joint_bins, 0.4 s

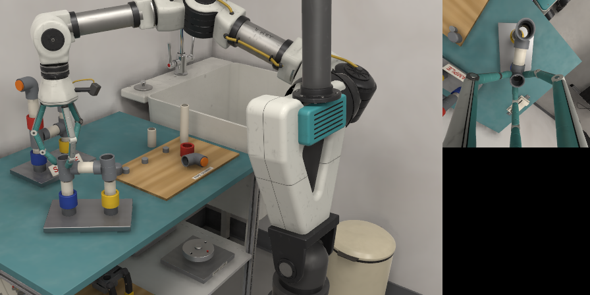R joints 119 -6 -109 61 -60 84 135, 543 198 157, -4 -1 -100, -30 95 0, 28, tips 0 -17 197, 16 13 198, -21 9 199. Torso joints 247. Base. Camera -472 880 759, 57 -70 -43, -76 -65 5

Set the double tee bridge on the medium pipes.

128 132 130 134 126 123 121 19 128 128 128 128 128 128 128 128 128 128 128 128 128
